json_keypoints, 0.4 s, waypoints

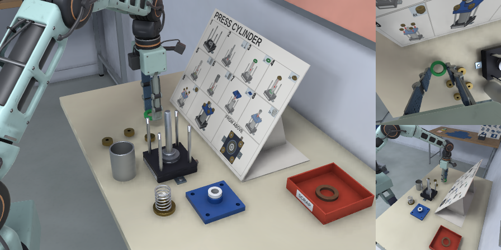R 384 500 853, 1 0 -100, 23 -97 0, 48. Base. Camera 256 -566 1474, 17 83 -54, 98 -21 -1
{"arm": {"points": [383.0, 499.4, 973.0, 375.9, 532.5, 853.0, 391.5, 466.6, 853.0]}, "base": [0.0, 0.0, 0.000]}

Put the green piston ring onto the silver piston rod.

{"arm": {"points": [388.4, 405.3, 1092.7, 381.8, 434.0, 972.8, 394.9, 376.8, 972.7]}, "base": [0.0, 0.2, 0.000]}
